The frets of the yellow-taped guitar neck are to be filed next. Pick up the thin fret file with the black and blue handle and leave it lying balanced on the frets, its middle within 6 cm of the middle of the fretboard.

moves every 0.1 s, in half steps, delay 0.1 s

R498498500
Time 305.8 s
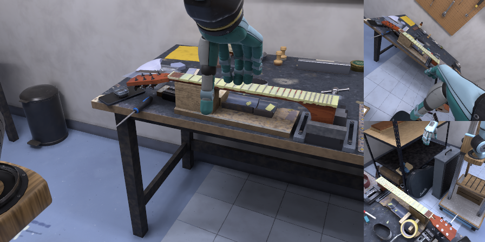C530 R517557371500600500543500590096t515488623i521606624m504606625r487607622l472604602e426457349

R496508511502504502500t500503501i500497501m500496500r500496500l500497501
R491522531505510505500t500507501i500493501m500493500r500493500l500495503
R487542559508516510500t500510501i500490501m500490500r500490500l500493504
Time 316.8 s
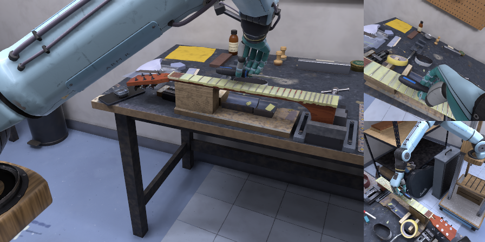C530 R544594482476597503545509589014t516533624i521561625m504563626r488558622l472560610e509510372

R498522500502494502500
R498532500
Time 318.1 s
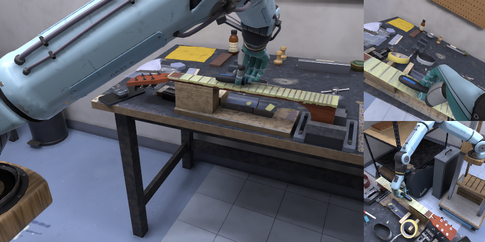C530 R544599482475597503543508590017t515530624i521562625m504563625r488558622l472560610e511514373

R498492500m500502500r500502500l500502500
R500482498t500496500i500506500m500506500r500506500l500506500
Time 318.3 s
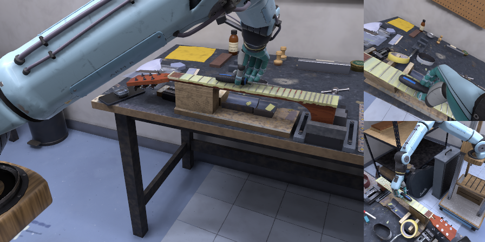C530 R544599482474597503543508590018t516530624i521563625m504564625r488559622l472561610e511514373

R504468499t500491500i500509500m500508500r500512500l500508500
R513440497t500488500i500511500m500510500l499515500
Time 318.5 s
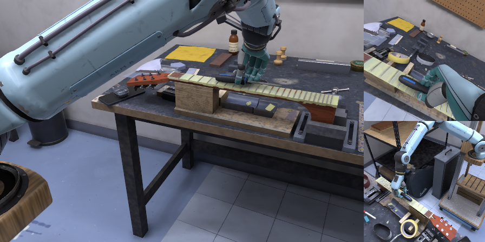C530 R544599482474597503543509590021t516529624i521564625m504566625r488561622l472563610e511513373

R519416498t500490500i500509500m500508500r500513500l500514500e494484491
R525396497
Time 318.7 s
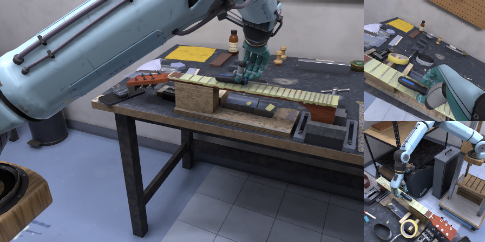C530 R545596481474597503543509590034t516522624i521571625m504572625r488569622l472570610e510512372

R526394495l501504499
R517418496
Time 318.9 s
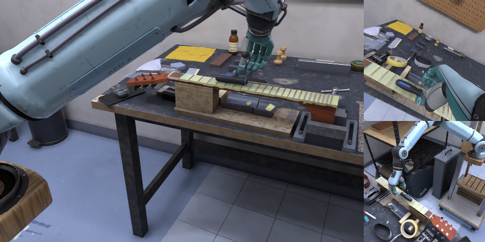C530 R547588481474597503543509590043t515518624i521576625m504576625r488575622l472579610e510511371

R509452498
hold
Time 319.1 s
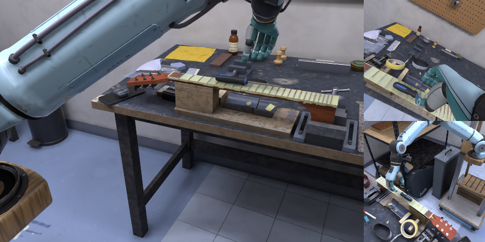C530 R549580481475597503543508590045t515517624i521577625m504577625r488577622l472579609e509509371

hold
hold
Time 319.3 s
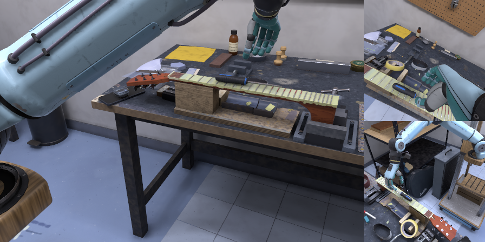C530 R549578481474597503543508590045t515516624i521577625m504577625r488577622l472579609e509509371

hold
hold
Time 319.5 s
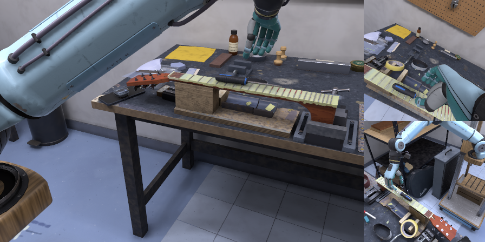C530 R549578481474597503543509590045t515516624i521577625m504577625r488577622l472579609e509509371

hold
R498498498
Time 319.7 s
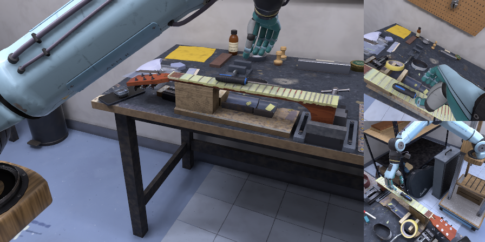C530 R549578481474597503543509590045t515516624i521577625m504577625r488577622l472579609e509509371

hold
hold
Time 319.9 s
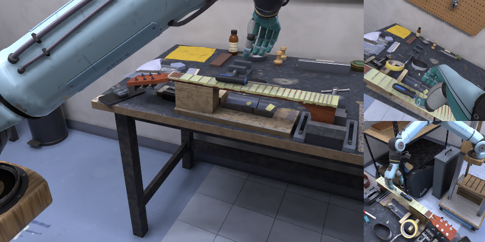C530 R549578481474597503543509590045t515516624i521577625m504577625r488577622l472579609e509509371

R498496498
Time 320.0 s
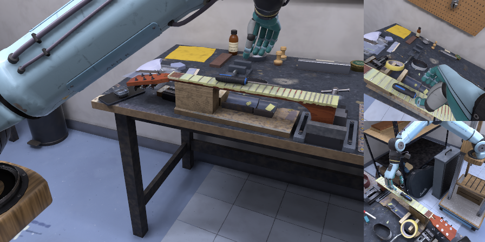C530 R550578481474597503543509590045t515516624i521577625m504577625r488577622l472579609e509509371

done
